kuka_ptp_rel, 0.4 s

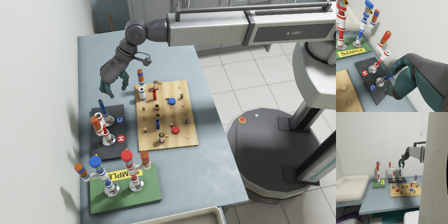R joints -14 93 228 21 -59 -33, 809 269 1037, 1 3 -100, 74 67 3, 36, tips 15 22 122, 24 72 123, 6 73 123, -9 31 78, -18 32 69. Torso joints 702. Base. Camera 535 835 1803, 9 -54 -84, -99 -13 -2

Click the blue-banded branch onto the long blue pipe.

PTP_REL {A1 5.66, A2 -1.26, A3 -39.0, A4 4.67, A5 -3.35, A6 -18.47}
GRIP(36.3)
SET_little({little_x -0.3, little_y 0.4, little_z 1.3})
